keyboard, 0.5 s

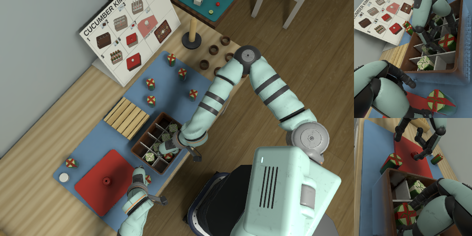R -24 1030 198, 2 100 -5, -99 1 -15, 22, tips 12 16 104, 12 62 106, 5 38 53. L -113 1002 102, 0 100 0, 21 0 -98, 27, tips 13 -12 104, 13 -67 105, 5 -37 62. Base. Camera 1105, 1 95 31, 100 -1 0

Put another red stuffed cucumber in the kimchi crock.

R> a13 r33 w38 e2 z7 thumb 0 -4 0 index 0 3 0 middle 0 -1 8 L> d9 f16
